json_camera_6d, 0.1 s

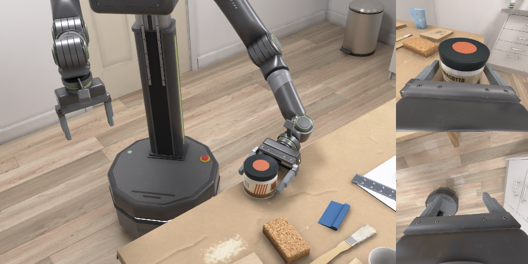R -274 -12 1095, 5 79 61, -88 32 -35, 100. L 170 128 1179, -62 66 -42, -76 -37 53, 110. Camera 860, -5 -79 -61
{"right": {"position": [-0.274, -0.012, 1.095], "rotation": [0.472, 0.520, -0.712, -0.880, 0.322, -0.348], "gripper": 0.100}, "left": {"position": [0.170, 0.128, 1.179], "rotation": [-0.200, -0.649, -0.734, -0.759, -0.371, 0.535], "gripper": 0.110}}

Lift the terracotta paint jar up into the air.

{"right": {"position": [-0.274, -0.011, 1.095], "rotation": [0.472, 0.520, -0.712, -0.880, 0.322, -0.348], "gripper": 0.100}, "left": {"position": [0.170, 0.129, 1.179], "rotation": [-0.205, -0.653, -0.729, -0.759, -0.365, 0.540], "gripper": 0.070}}
